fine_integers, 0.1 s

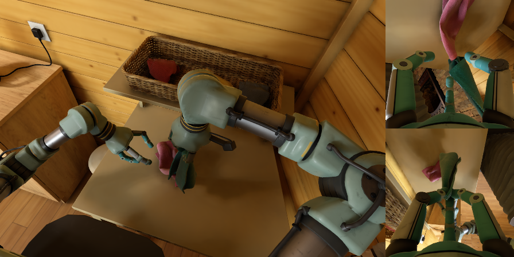R 433 -99 368, 13 11 -99, -81 58 -5, 4, tips 0 -9 147, 5 7 145, -11 6 147. L 482 62 174, 14 -65 -74, 97 -6 23, 66, tips 0 41 147, 36 -20 146, -35 -20 146. Base. Camera 118 -174 874, 60 13 -79, 29 -95 7
43251,-9892,36803,-13689,26400,514,435,0,-925,14717,516,748,14531,-1069,587,14720,48161,6156,17387,18623,16138,-4604,6587,0,4105,14662,3565,-2003,14617,-3549,-2026,14634,0,0,0

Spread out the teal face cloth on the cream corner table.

43250,-9897,36815,-13694,26400,510,0,0,-430,14417,356,266,14363,-468,309,14435,48164,4438,14765,17482,16080,-6589,6632,0,4039,14658,3594,-2008,14619,-3577,-2033,14636,19,-1,-3
